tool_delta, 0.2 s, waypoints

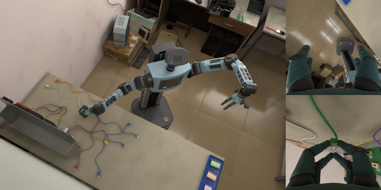R -372 1667 682, -75 65 15, -20 0 -98, 12, tips 19 -12 130, 19 16 131, -19 5 130, -19 -5 130. L 731 1269 615, 0 100 0, -95 0 -32, 112, tips 19 66 131, 19 -66 131, -19 -66 131, -19 66 131. Base. Camera 1730, 8 89 46, 100 -8 0

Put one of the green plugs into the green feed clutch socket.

R496500494500500500488t499518491i500470484m500475483r500524484 L500500500 B500500500
